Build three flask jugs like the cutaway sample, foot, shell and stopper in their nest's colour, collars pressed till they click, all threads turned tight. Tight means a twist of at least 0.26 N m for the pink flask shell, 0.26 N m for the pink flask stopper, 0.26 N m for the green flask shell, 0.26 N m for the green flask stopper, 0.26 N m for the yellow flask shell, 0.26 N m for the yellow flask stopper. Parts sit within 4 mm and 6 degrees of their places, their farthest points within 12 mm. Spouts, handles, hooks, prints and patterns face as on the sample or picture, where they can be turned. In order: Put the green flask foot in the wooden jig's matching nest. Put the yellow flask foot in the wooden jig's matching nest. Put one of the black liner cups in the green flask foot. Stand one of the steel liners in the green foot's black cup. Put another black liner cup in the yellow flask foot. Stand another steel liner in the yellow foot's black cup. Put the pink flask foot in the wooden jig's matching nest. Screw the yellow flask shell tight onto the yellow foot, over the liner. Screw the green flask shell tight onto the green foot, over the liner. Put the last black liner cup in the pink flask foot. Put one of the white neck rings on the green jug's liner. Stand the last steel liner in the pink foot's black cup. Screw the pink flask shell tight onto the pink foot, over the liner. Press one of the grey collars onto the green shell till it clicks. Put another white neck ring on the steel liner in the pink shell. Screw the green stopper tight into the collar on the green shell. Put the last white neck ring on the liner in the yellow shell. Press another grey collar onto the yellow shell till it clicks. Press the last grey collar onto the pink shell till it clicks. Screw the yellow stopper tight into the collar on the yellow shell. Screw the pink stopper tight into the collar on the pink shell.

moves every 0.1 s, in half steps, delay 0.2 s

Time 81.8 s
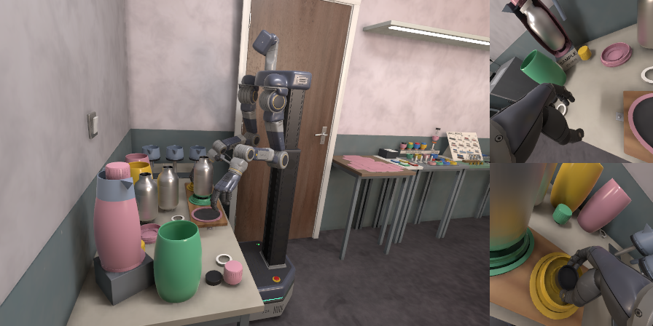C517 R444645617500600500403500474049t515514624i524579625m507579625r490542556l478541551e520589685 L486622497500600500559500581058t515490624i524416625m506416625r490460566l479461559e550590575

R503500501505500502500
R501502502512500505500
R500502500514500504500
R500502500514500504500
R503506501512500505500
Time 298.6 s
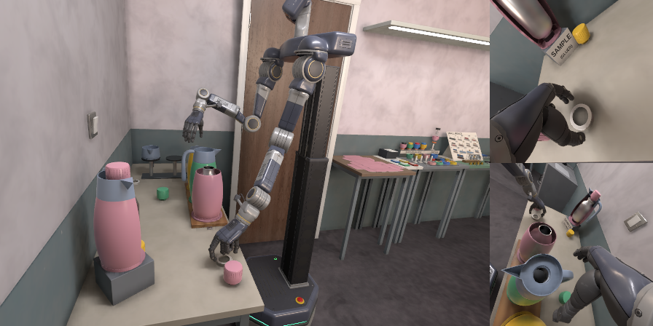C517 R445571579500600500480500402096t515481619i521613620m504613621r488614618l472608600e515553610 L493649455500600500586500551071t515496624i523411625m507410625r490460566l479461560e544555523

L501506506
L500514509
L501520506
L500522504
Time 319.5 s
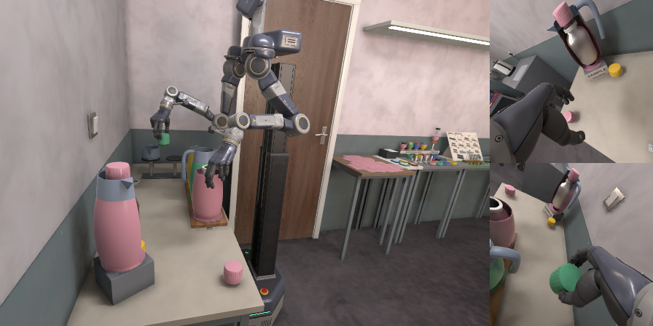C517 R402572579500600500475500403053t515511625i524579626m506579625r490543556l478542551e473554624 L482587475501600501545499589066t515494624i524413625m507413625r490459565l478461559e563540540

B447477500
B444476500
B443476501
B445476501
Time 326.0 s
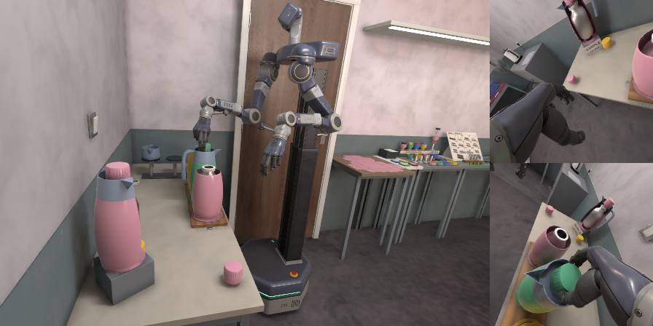C517 R455580575499600499481499402053t516511625i524579625m506578625r490543556l478542551e514547648 L532587515500600500545500589066t515494624i524413625m507413625r490459565l478461559e611541579

R500506504500600500500
R500506504500600500500e532494475
R500506504501598502500
R500506504501594502500
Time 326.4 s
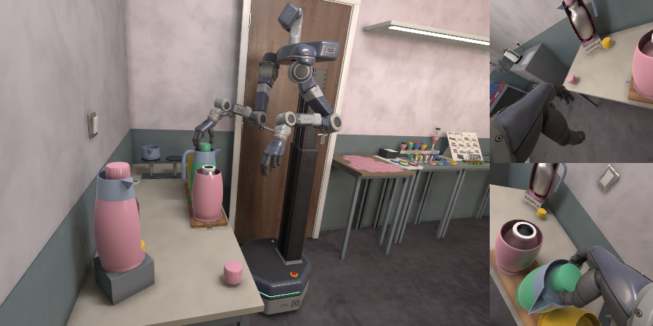C517 R455580576499600500420499441053t516511624i524579625m506578625r490543556l478542551e524550650 L532587515500600500545500589066t515494624i524413625m507413625r490459565l478461559e611541579

R500504504501578502500
R499504503500556500500
R499504503500530500500
Rt503530495i498486498m500487497
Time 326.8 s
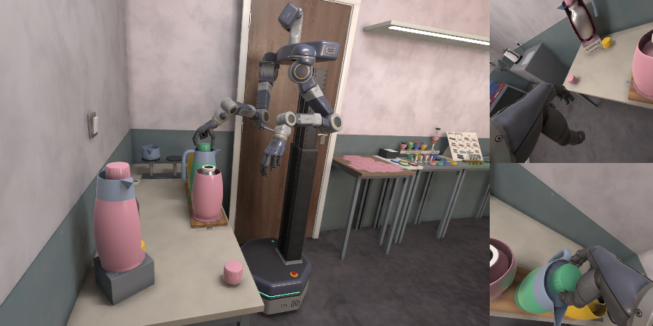C517 R455580576499600501400499499053t515511624i524579625m506578625r490543556l478542551e527546641 L532587515500600500545500589066t515494624i524413625m507413625r490459565l478461559e611541579

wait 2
Rt502515499i499493499m500493499
Rt500500499i501500500m500499500
R500502504t500499500i500502500m500501500
Rt500498500i500503500m500503500
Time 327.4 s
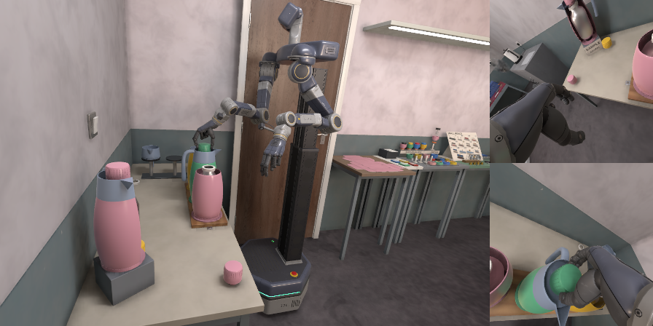C517 R455580576499600501400499507054t514510624i523579625m506578625r490543556l478542551e526544638 L532587515500600500545500589066t515494624i524413625m507413625r490459565l478461559e611541579

Rt500498500i500504500m500504500
Rt500494500i500508500m500508500r500499502l500499501
Rt500496500m500507500r500496504l501497503
Rt501499500m500505500r500499505l500498504
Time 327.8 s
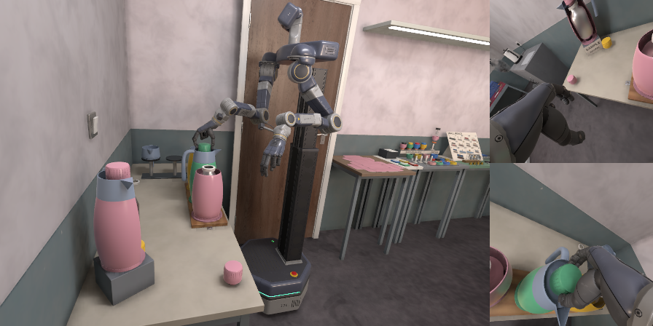C517 R455580576499600501400499507061t514506624i524583625m506582625r490543556l478542551e526544638 L532587515500600500545500589066t515494624i524413625m507413625r490459565l478461559e611541579

Rr500499503l500500505
Rt500502500r500500502l501500504
Rr500500502l501499504
R501498502t500501500r500500502
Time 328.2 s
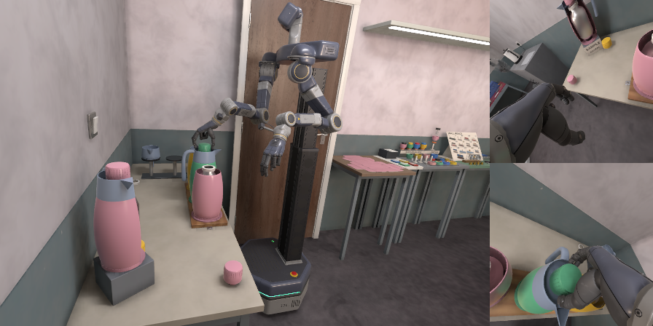C517 R455580576499600501400499507069t515504624i524588625m506588625r490541561l478540556e526544638 L532587515500600500545500589066t515494624i524413625m507413625r490459565l478461559e611541579

R501496502r500500502
Rr500500502l500500501
R502496503500490500500r500500502
R502498503500472500500r500500502
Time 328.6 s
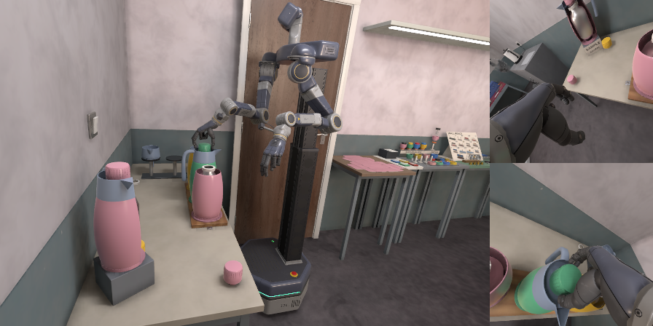C517 R455580576499600501400499507068t515505624i524588625m506588625r490541563l479539559e526544638 L532587515500600500545500589066t515494624i524413625m507413625r490459565l478461559e611541579

R501500502500448500500
R501498502500422500500
R501498502500408500500
R501498502500404500500
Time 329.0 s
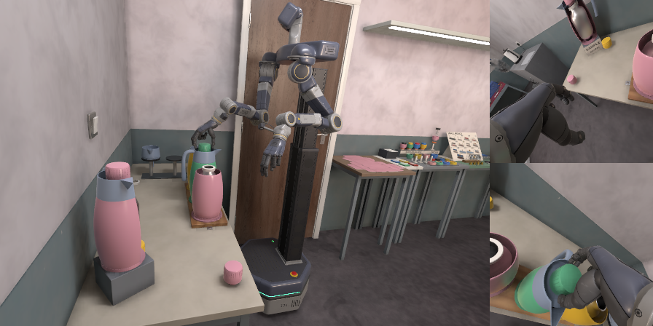C517 R455580576499600501403500477068t515505624i523588625m506588625r490541566l478539559e527547642 L532587515500600500545500589066t515494624i524413625m507413625r490459565l478461559e611541579

R501498502500402500500
R503498501497402499500
R503498501497402499500
R503498501499402498500e446474478
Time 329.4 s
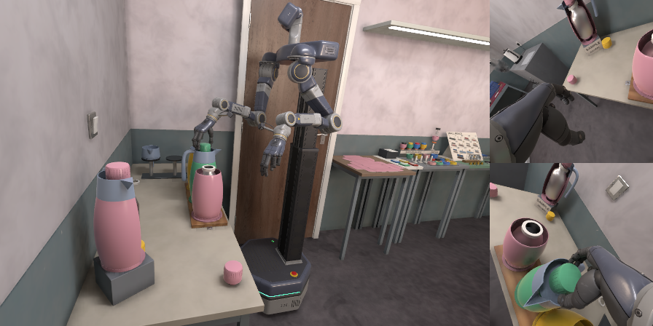C517 R455580576498600501443500418068t515505624i523588625m506588625r490541566l478539559e523550650 L532587515500600500545500589066t515494624i524413625m507413625r490459565l478461559e611541579

R504498503499402498500
R503498501499402498500
R502498503498414501500t500510500i500492500m500492500
R502496503498436501500t500512500i500488500m500488500
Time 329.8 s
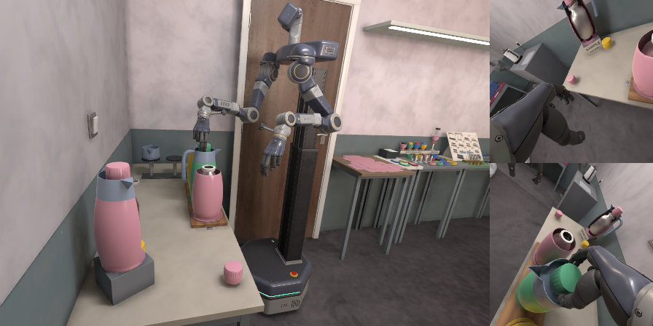C517 R455580575499600500513500401068t515505624i523588625m506588625r490541566l478539559e511545646 L532587515500600500545500589066t515494624i524413625m507413625r490459565l478461559e611541579

R503498505500460500500t500502500i501500500m500499500
R502498503t500511500i500498500m500498500r500500499l501500499
R502498503500506500500t501525496i499491499m500492498r500500497l501500497
R501500502500528500500t503538491i498482498m500483496
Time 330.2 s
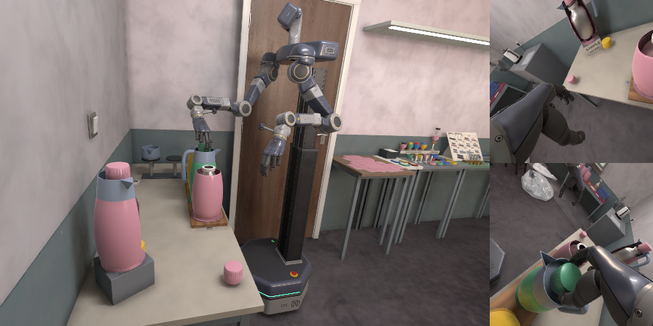C517 R455580576499600499553500415058t515510624i524583626m506582625r490541566l478539559e499536642 L532587515500600500545500589066t515494624i524413625m507413625r490459565l478461559e612540579

R503500501500542500500t503535491r500500497l501500497
R501502502500546500500t503537490i498479497m499479495r500500497l501500498
R501502502500556500500l500500498
R501504502500572500500m500480495r500500497l500500498
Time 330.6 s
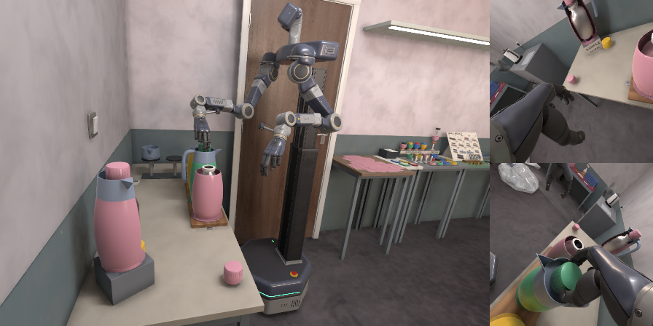C517 R455580576499600499532500405053t515515624i524583626m506582625r490540562l479539556e503540644 L532587515500600500545500589066t515494624i524413625m507413625r490459565l478461559e612540579

R501504502500584500500t504535491i498482497m500483495l500500498e566536520
R499504503501588502500t503532492i498484497m500485496r500501497l500501498
R499504503501590502500t503529494i498485498m500486497l500501498
R499504503501590502500t503528494i498487498m500487497
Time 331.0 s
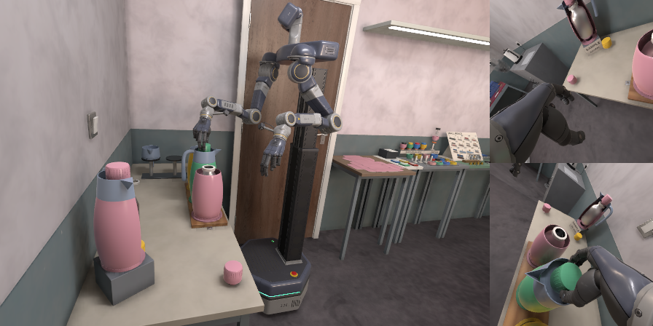C517 R455580576499600500477500403052t515514625i524581625m506581625r490540559l479539553e515547648 L532587515500600500545500589066t515494624i524413625m507413625r490459565l478461559e611541579

R499504503500588500500t503527495m500488498r499501499l500501499
R499504503498588501500t503526495
R499504503501588502500t502527495i499487499r500501499l500501499
R499504503501590502500m500488497r500501499
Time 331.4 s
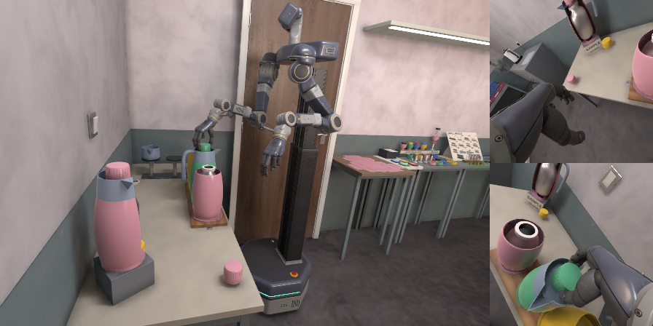C517 R455580576500600500422500438053t515513625i524581625m506580625r490542557l478541552e524550649 L532587515500600500545500589066t515494624i524413625m507413625r490459565l478461559e611541579

R499504503501580502500t503529494i499486499m500487497
R499504503501562502500t503530493i498486498
R498502505503540501500t503531493i498485498m500486497
R498502505503518501500r500501500
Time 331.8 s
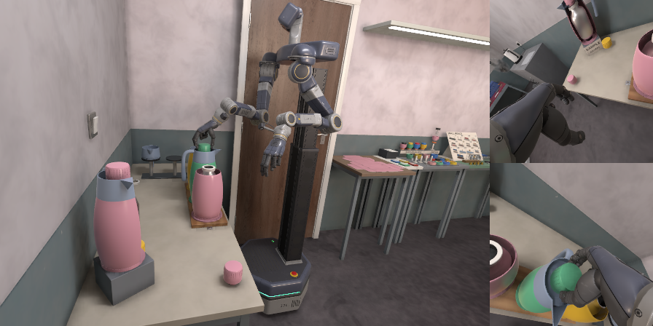C517 R455580576499600500400499494053t515513624i524581626m506580625r490542556l478541551e527547642 L532587515500600500545500589066t515494624i524413625m507413625r490459565l478461559e611541579

Rt504532493
hold
R500502504500500500500
hold
hold
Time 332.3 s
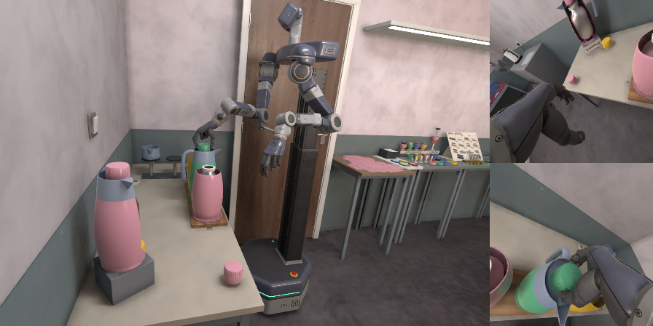C517 R455580576499600501400499507053t515513624i524581626m506580625r490543556l478541551e526544638 L532587515500600500545500589066t515494624i524413625m507413625r490459565l478461559e611541579

Rt502516498i499492499m500493498
Rt499500500i500500501m500499500
Rt500499500i500502500m500502500
Rt500498500i500503500m500503500
Rt500498500i500504500m500504500
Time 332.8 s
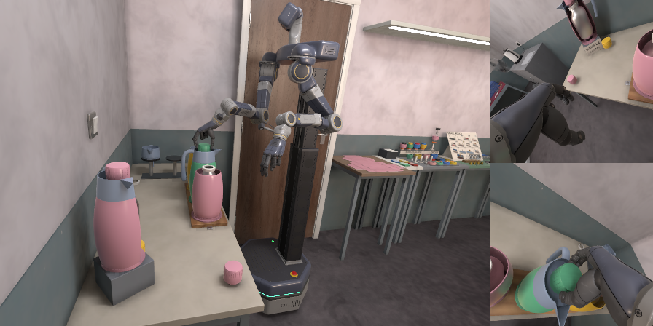C517 R455580576499600501400499507056t515511624i524582626m506581625r490543556l478541551e526544638 L532587515500600500545500589066t515494624i524413625m507413625r490459565l478461559e611541579

Rt500493500i500507500m500507500r500499502l500499501
Ri500504500m500505500r500500504l501497503
Rr500499504l501498505
Rt500501500
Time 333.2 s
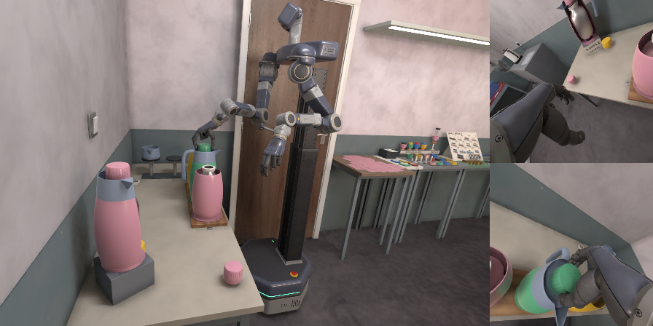C517 R455580576499600501400499507067t515505624i524588626m506587625r490543557l478541551e526544638 L532587515500600500545500589066t515494624i524413625m507413625r490459565l478461559e611541579

Rr500497504
R503496501m501500500r500498505l500500502
hold
R501496502500490500500l500500502
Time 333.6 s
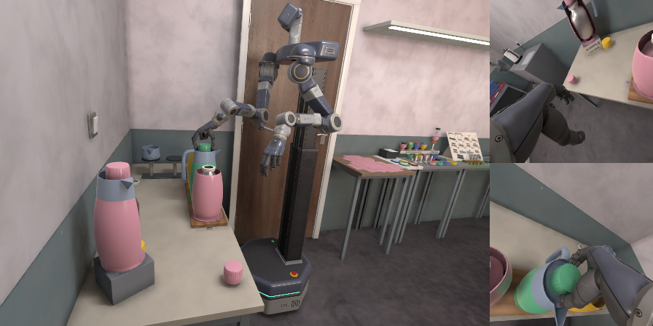C517 R455580576499600501400499507069t515505624i524588626m506588625r490540562l479539556e526544638 L532587515500600500545500589066t515494624i524413625m507413625r490459565l478461559e611541579

R502498503500472500500r500500501
R500498504500446500500l500500502
R501498502500422500500
R501498502499408498500
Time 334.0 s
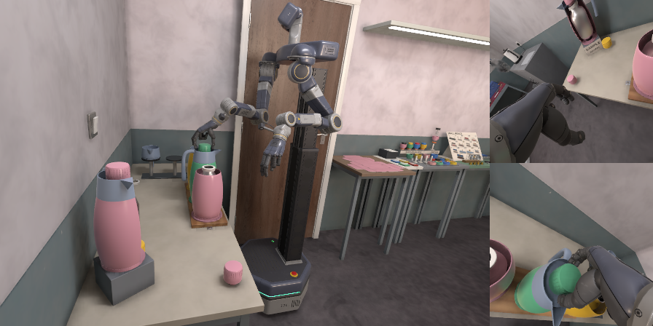C517 R455580576499600502400499492069t515505624i524588626m507588625r490540566l478539558e526546640 L532587515500600500545500589066t515494624i524413625m507413625r490459565l478461559e611541579

R502498503499404498500e490512531
R501498502498402501500
R500498500498402501500
R503500501499404498500
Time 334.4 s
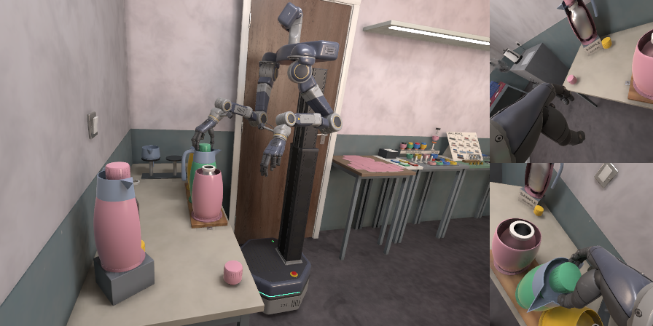C517 R455580576499600501429500430068t515505624i524588626m507588625r490540566l478539559e525550649 L532587515500600500545500589066t515494624i524413625m507413625r490459565l478461559e611541579

R503498501499404498500
R504498503497402499500
R502498503497402499500
R502498503500414500500t500508500i500494500m500492500
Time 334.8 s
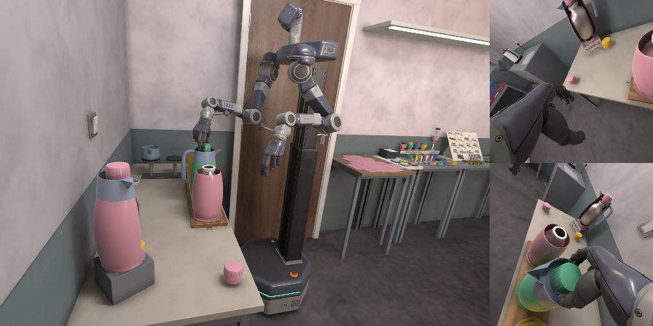C517 R455580575499600500494500400068t515505624i524588626m507588625r490540566l478539559e515547648 L532587515500600500545500589066t515494624i524413625m507413625r490459565l478461559e611541579

R502496503500434500500t500512500i500490500m500488500
R504498503500460500500i500490500m500493500
R502498503500484500500t500499500i499501500m500499500
R503498505500502500500t500513498i499496499m500493498r500500499l501500499
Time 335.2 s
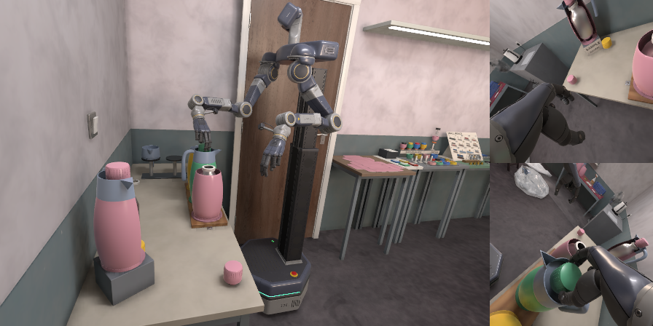C517 R455580575499600499550500413056t516511625i524582626m507582626r490540566l478539559e501537643 L532587515500600500545500589066t515494624i524413625m507413625r490459565l478461559e612540579

R503500505500514500500t501528495i499488498m499486496r500500497l501500497
R502502503500520500500t503538491i499482497m499481495
R502502503500522500500t504536491r500500497l501500497e522516502
R502502503500524500500t504538490i498481497m500479495r500500497l501501498
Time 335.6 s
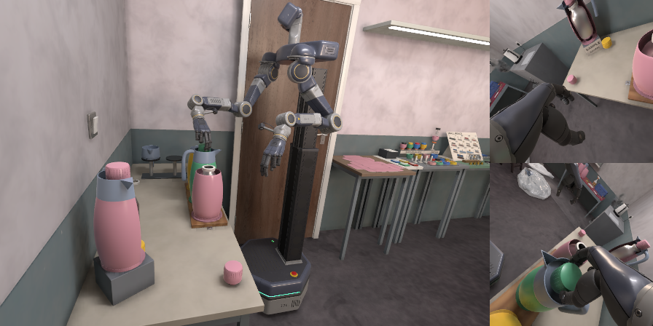C517 R455580575499600499547500412053t514513624i524582625m506581625r490540564l479539557e500537643 L532587515500600500545500589066t515494624i524413625m507413625r490459565l478461559e612540580

R501504502500524500500l501501498
R501504502500524500500t504537490r500500497l500500498
R502506503500524500500t504535491i498482497m499481495l500500498
R502506503500538500500t504532493i498484498m499482496r500501497l500500498
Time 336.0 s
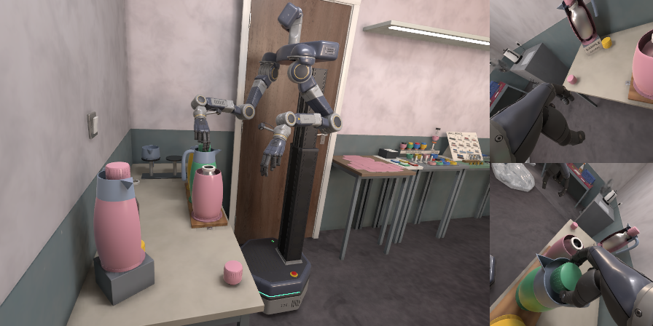C517 R455580575499600499531500405053t515513624i524581625m506581625r490540561l479540555e504540644 L532587515500600500545500589066t515494624i524413625m507413625r490459565l478461559e612541579

R500508504500564500500t503530494i498485498m500483496l500501498
R500510504500582500500t502528494i499486498m500484496
R500510504501588502500t501527495m500485497r499501499l500501499
R500512504501588502500i499487499l500501499
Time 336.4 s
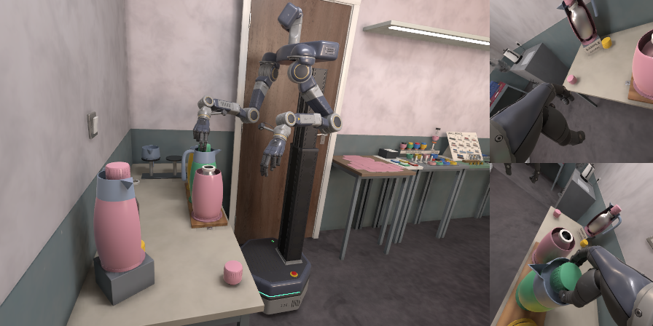C517 R455580575499600500493500400053t516513624i524581625m506580625r491541558l479540552e512545647 L532587515500600500545500589066t515494624i524413625m507413625r490459565l478461559e611541579

R500512504500588500500r499501499
R498514505500590500500r500501499e540506494
R497514504500590500500t501530494i498486498m500485496r500502499
R498516505500588500500t502532493i498485498m500484496
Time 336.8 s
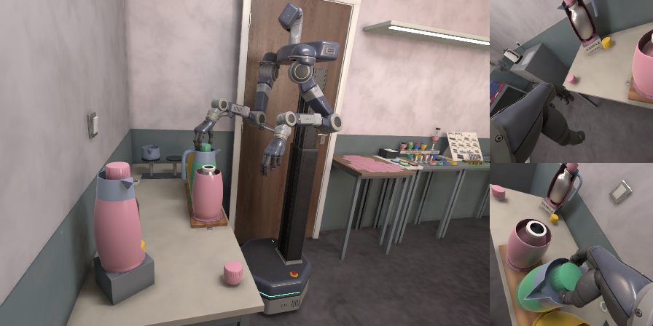C517 R455580576499600500433499426053t516512624i524581625m506580625r490542557l478541551e522550650 L532587515500600500545500589066t515494624i524413625m507413625r490459565l478461559e611541579

R498516505503588501500t502534492
R498516505503580501500
R497516506503564501500m499483496
R498514508502542499500t507534493
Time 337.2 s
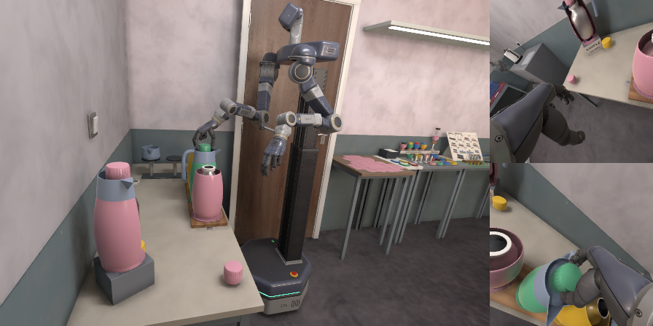C517 R456581575499600500402499482053t513512624i524580625m507580625r490543556l478541551e527548644 L533587515500600500545500589066t515494624i524413625m507413625r490459565l478461559e611541579

R498514508502520499500
Rt510532493i498487498m499484496
Rt510531494i498488498
R500514509t510530495i498489499m499485497
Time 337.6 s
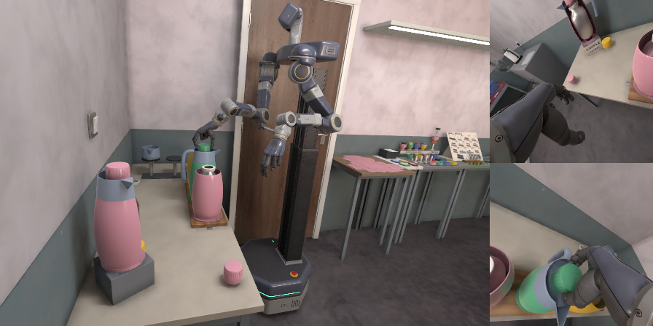C517 R455581575499600501400499506053t510512624i524579625m507580625r490543556l478541551e527544638 L532587515500600500545500589066t515494624i524413625m507413625r490459565l478461559e611541579

hold
R499516507502504499500
R499518507502506499500t508529495
R499518507502506499500
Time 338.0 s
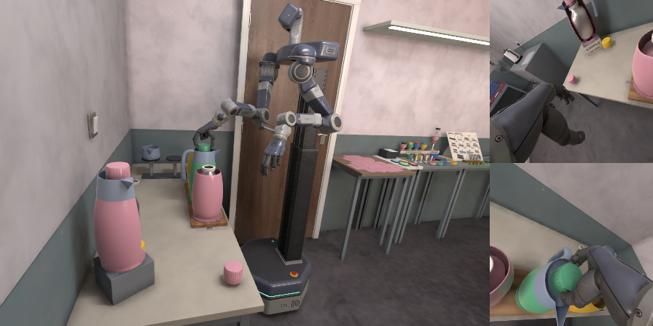C517 R455581575499600501400499506053t513512624i524580625m507580625r490543556l478541551e527544638 L532587515500600500545500589066t515494624i524413625m507413625r490459565l478461559e611541579

R499518507502506499500t509531494i498488498
R499518507502506499500t509532493i498487498m499484496
R499518507502506499500
R499518507502506499500t509533493i498486498
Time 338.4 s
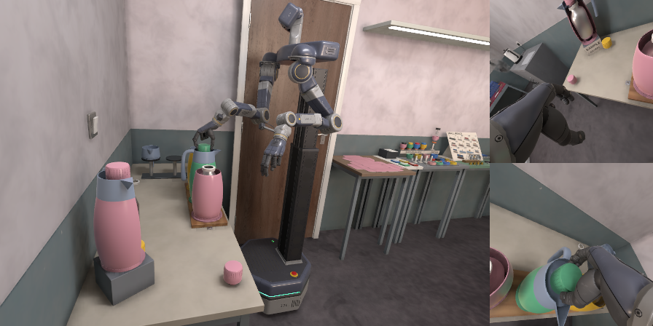C517 R455581575499600500400499509053t513512624i524580625m506580625r490543556l478541551e527544637 L533587515500600500545500589066t515494624i524413625m507413625r490459565l478461559e611541579

R499518507502506499500
hold
hold
R499518507502504499500
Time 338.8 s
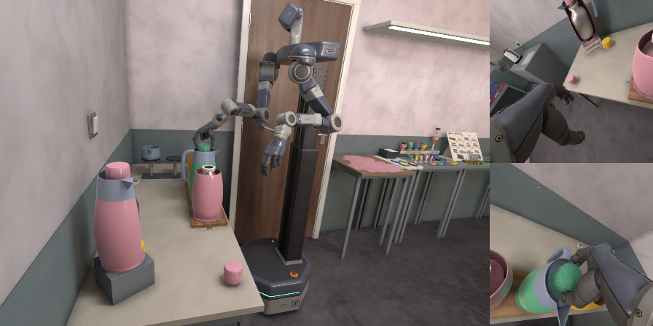C517 R455581575499600500401499511053t513512624i524580625m506580625r490543556l478541551e526544637 L533587515500600500545500589066t515494624i524413625m507413625r490459565l478461559e611541579

R499518507502506499500t510532493i497487498
hold
R499518507502506499500
R500518509502508499500
R500518509502508499500t512532494
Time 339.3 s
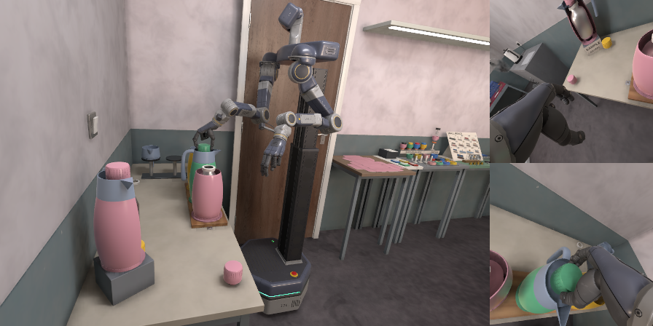C517 R455581575499600500401499512053t513512624i524579625m506580625r490543556l478541551e526543636 L532587515500600500545500589066t515494624i524413625m507413625r490459565l478461559e611541579

R502518508502508499500
hold
hold
R500518509503498498500
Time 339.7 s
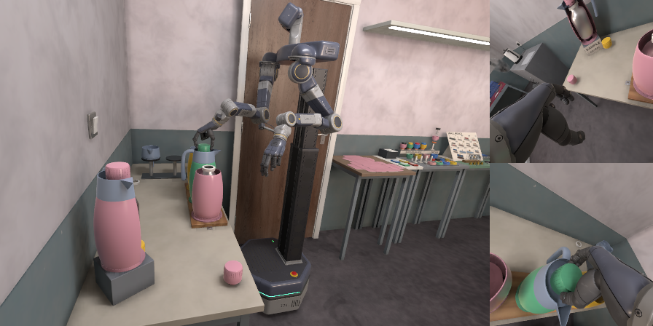C517 R455581575498600500401498515053t513512624i524580625m507580625r490543556l478541551e526543636 L532587515500600500545500589066t515494624i524413625m507413625r490459565l478461559e611541579

R500518509503490498500
R502518508502486499500t513531494i498488499m499485497
R501518506500486500500
R501516506t509532493i498487498
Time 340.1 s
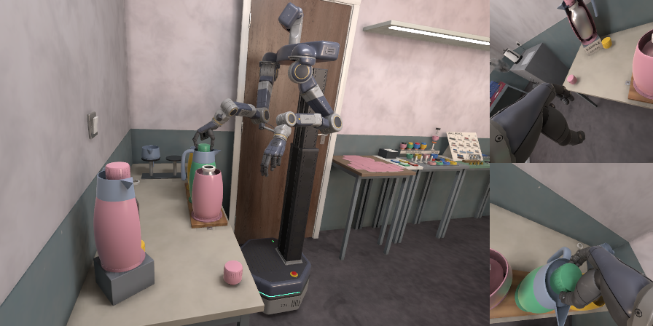C517 R455581576499600501400499509053t515512624i524580625m506580625r490543556l478541551e526544637 L532587515500600500545500589066t515494624i524413625m507413625r490459565l478461559e611541579

R500514504502500499500t507533493i498486498
R499510503t506534492i498485498m500484496
R500504504
R500500504t506533493
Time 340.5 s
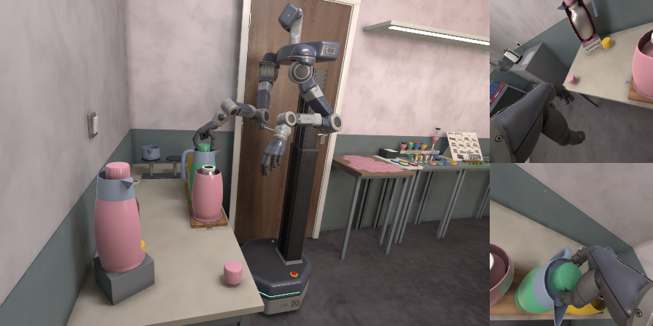C517 R455581576499600501400499503053t518512624i523581625m506579625r490543556l478541551e527545639 L532587515500600500545500589066t515494624i524413625m507413625r490459565l478461559e611541579

R500496504
R500492504
R501492502500500500500t502531493i498486498m499486496
R501492502500494500500t500530494i499486498m500487497
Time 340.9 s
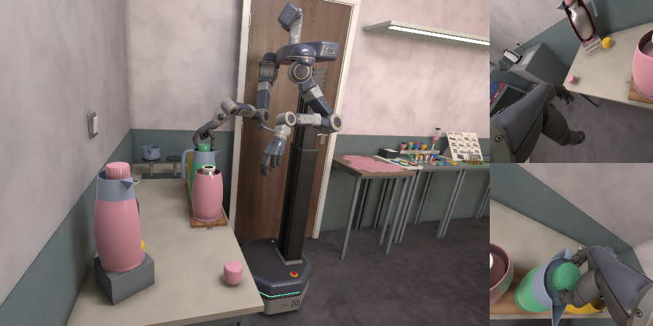C517 R455580576499600501400499503053t520512624i523581625m506579625r490543556l478541551e527545639 L532587515500600500545500589066t515494624i524413625m507413625r490459565l478461559e611541579

R501492502498488501500t498529494
R501492502498486501500t497529495
R501492502498486501500
R499494503500490500500t497528495i499487499
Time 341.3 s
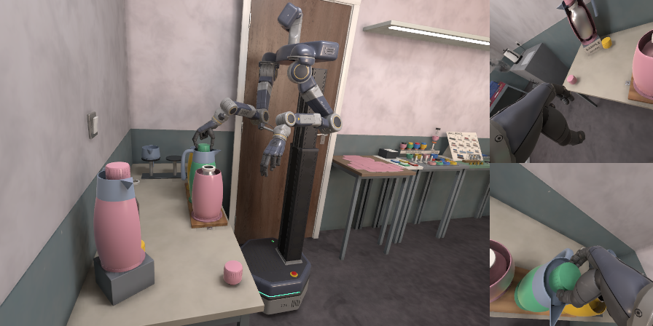C517 R455580576500600501400500497053t521512624i523581625m506579625r490543556l478541551e527546639 L532587515500600500545500589066t515494624i524413625m507413625r490459565l478461559e611541579

Rt498527495m500487497
R499496503
Rt499528494i499487498
R502500503
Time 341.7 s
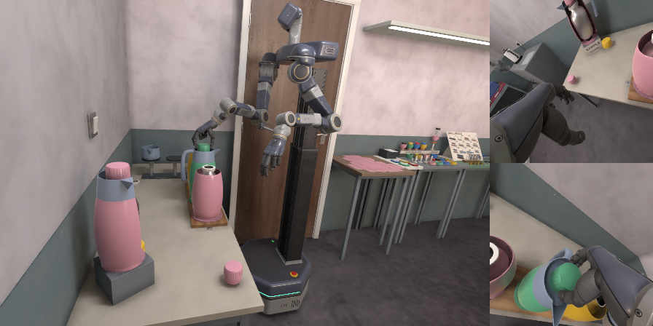C517 R454580576500600502400500491053t517512625i523581626m506580626r490543556l478541551e527546641 L532587515500600500545500589066t515494624i524413625m507413625r490459565l478461559e612541579

R502502503
R502504503
Rt499529494m500486496
hold
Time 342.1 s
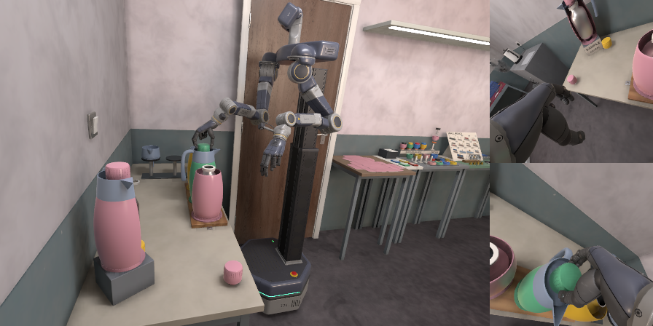C517 R454580576500600501400500491053t517512624i523581625m506580626r490543556l478541551e527546641 L532587515500600500545500589066t515494624i524413625m507413625r490459565l478461559e612541579

R499504503
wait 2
Rt499522496i500490499m500489497
Rt499508500i500497500m500496500
R502502503t500499500i500501500m500501500
Rt500499500i500503500m500503500
Rt500498500i500504500m500504500
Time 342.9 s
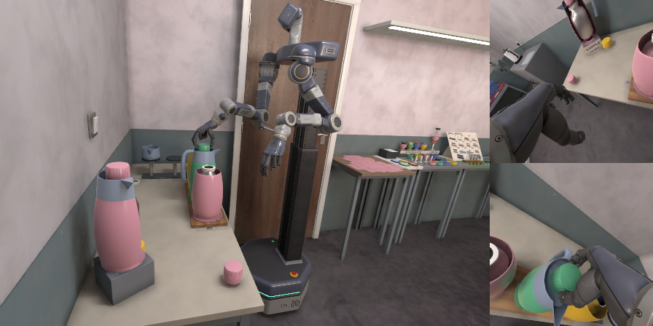C517 R454580576500600501400500492055t516510624i524581625m506579625r490543556l478541551e526546641 L532587515500600500545500589066t515494624i524413625m507413625r490459565l478461559e611541579

Rt500497500i500505500m500505500
R499500503t500495500i500505500m500507500r500498503l500500503
Rt499496500r500497504l500499503
Rt499499500m501503500r500499505l501498506
